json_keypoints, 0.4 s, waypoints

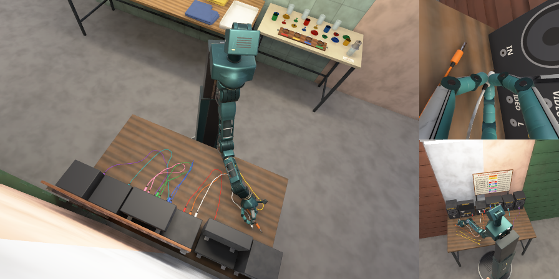R 660 161 76, 84 14 -52, 39 -82 42, 5, tips 0 -12 152, 6 4 150, -12 7 152. Base. Camera 807 -231 1374, -46 12 -88, 6 99 11
{"arm": {"points": [558.7, 144.3, 138.4, 655.1, 171.3, 70.9, 665.1, 150.5, 81.7], "thumb": [0.0, -11.7, 151.6], "index": [6.5, 3.7, 149.7], "middle": [-12.0, 6.9, 152.1]}, "base": [0.0, 0.0, 0.000]}

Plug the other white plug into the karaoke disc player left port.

{"arm": {"points": [535.5, 107.7, 121.1, 639.3, 105.5, 59.5, 642.4, 81.8, 71.3], "thumb": [0.0, 5.3, 141.5], "index": [-9.8, -6.1, 137.9], "middle": [12.1, -7.1, 135.5]}}
